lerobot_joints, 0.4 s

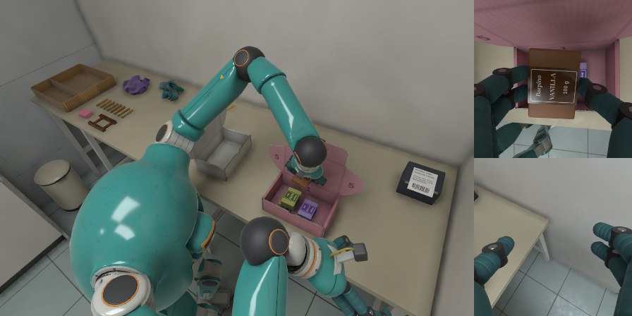R joints 102 73 -41 125 -112 99 -20, 521 -190 347, 77 0 -64, 1 -100 0, 85, tips 0 -52 145, 12 50 146, -12 51 147. L joints 147 50 -115 103 -68 91 30, 464 177 213, 8 47 -88, 81 -55 -22, 47, tips 0 33 145, 12 -32 147, -12 -32 147. Torso joints 438. Base. Camera 347 -369 855, -11 69 -71, 99 7 -10
{"right_j1.pos": 102.3, "right_j2.pos": 72.6, "right_j3.pos": -40.6, "right_j4.pos": 125.3, "right_j5.pos": -111.7, "right_j6.pos": 98.9, "right_j7.pos": -20.3, "right_grip.pos": 68, "right_thumb_x.pos": 0.0, "right_thumb_y.pos": -51.8, "right_thumb_z.pos": 145.4, "right_index_x.pos": 11.5, "right_index_y.pos": 50.5, "right_index_z.pos": 146.3, "right_middle_x.pos": -11.5, "right_middle_y.pos": 50.5, "right_middle_z.pos": 146.7, "left_j1.pos": 146.6, "left_j2.pos": 50.4, "left_j3.pos": -115.3, "left_j4.pos": 103.5, "left_j5.pos": -68.0, "left_j6.pos": 90.6, "left_j7.pos": 30.5, "left_grip.pos": 37, "left_thumb_x.pos": 0.0, "left_thumb_y.pos": 32.7, "left_thumb_z.pos": 145.3, "left_index_x.pos": 11.5, "left_index_y.pos": -31.7, "left_index_z.pos": 146.7, "left_middle_x.pos": -11.5, "left_middle_y.pos": -31.7, "left_middle_z.pos": 146.6, "t1.pos": 438.0, "forward.pos": 0.0, "left.pos": 0.0, "turn_left.pos": 0.0}

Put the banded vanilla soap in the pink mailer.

{"right_j1.pos": 102.1, "right_j2.pos": 72.6, "right_j3.pos": -40.7, "right_j4.pos": 125.3, "right_j5.pos": -111.7, "right_j6.pos": 98.7, "right_j7.pos": -20.3, "right_grip.pos": 68, "right_thumb_x.pos": 0.0, "right_thumb_y.pos": -51.7, "right_thumb_z.pos": 145.3, "right_index_x.pos": 11.5, "right_index_y.pos": 50.8, "right_index_z.pos": 146.3, "right_middle_x.pos": -11.5, "right_middle_y.pos": 50.8, "right_middle_z.pos": 146.7, "left_j1.pos": 137.2, "left_j2.pos": 53.8, "left_j3.pos": -115.6, "left_j4.pos": 105.4, "left_j5.pos": -74.4, "left_j6.pos": 72.7, "left_j7.pos": 38.0, "left_grip.pos": 26, "left_thumb_x.pos": 0.0, "left_thumb_y.pos": 21.7, "left_thumb_z.pos": 143.2, "left_index_x.pos": 11.5, "left_index_y.pos": -23.1, "left_index_z.pos": 145.4, "left_middle_x.pos": -11.5, "left_middle_y.pos": -23.3, "left_middle_z.pos": 145.2, "t1.pos": 438.6, "forward.pos": 0.0, "left.pos": 0.0, "turn_left.pos": 0.0}
